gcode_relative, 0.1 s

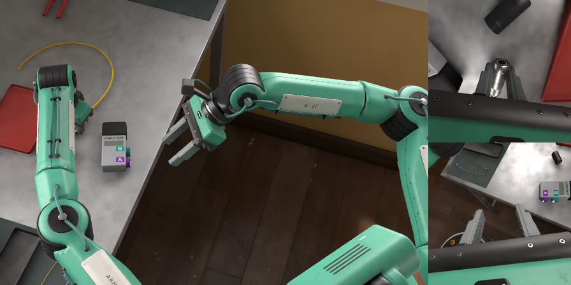R 554 155 222, -2 72 -70, 100 -5 -7, 50. L 830 326 16, 10 -9 -99, 75 66 1, 22. Camera -179 367 1345, 53 -22 -82, -33 -94 4

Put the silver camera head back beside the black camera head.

T2 G91 G1 X0.5 Y-0.1 Z-0.4 A0.0 B0.0 C0.0 S31.6
